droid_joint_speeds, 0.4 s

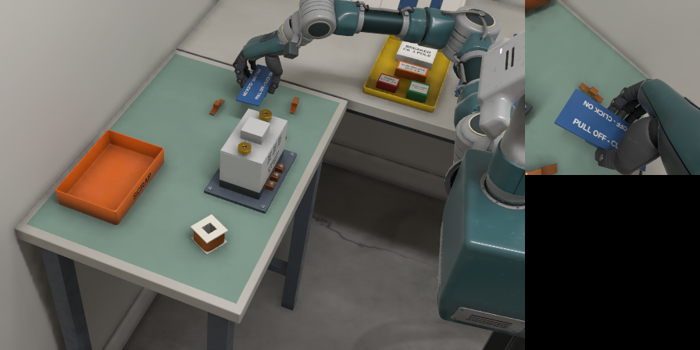R joints 78 89 -71 107 75 -62 29, 504 -423 69, 1 1 -100, 99 -12 1, 46, tips 13 15 124, 21 75 126, 4 76 126, -12 77 122, -28 71 109. Torso joints 526. Base. Camera 294 740 977, 11 -70 -71, -97 -22 7

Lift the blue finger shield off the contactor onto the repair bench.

[-0.21, 0.02, -0.14, -0.07, -0.09, 0.35, 0.00, 0.68, 0.000, 0.000, 0.000, -0.002, 0.003, 0.000, 0.000, 0.000, 0.000, 0.000, 0.000, 0.000, 0.000, 0.000, 0.000, 0.000, 0.000, 0.000, 0.000]
